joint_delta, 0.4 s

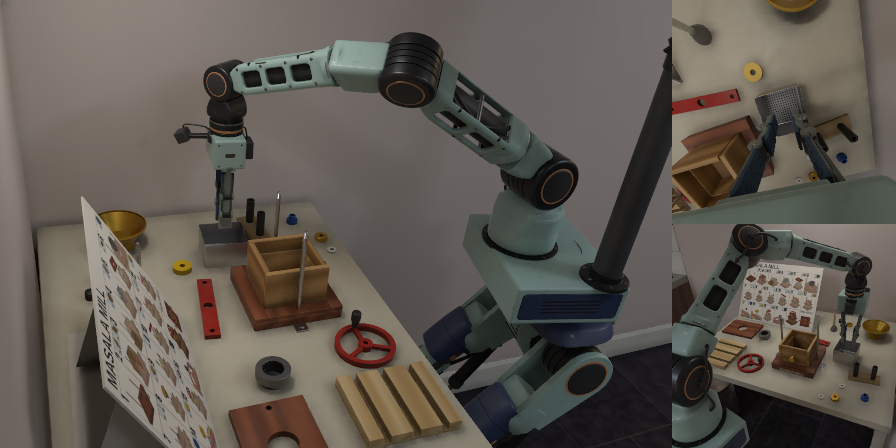R joints -15 53 -51 76 42 70 -48, 606 -140 98, 0 0 -100, 16 -99 0, 25. Torso joints 302. Camera 648 1057 783, -19 -85 -50, -98 16 11

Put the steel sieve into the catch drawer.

R502537517521530452482500
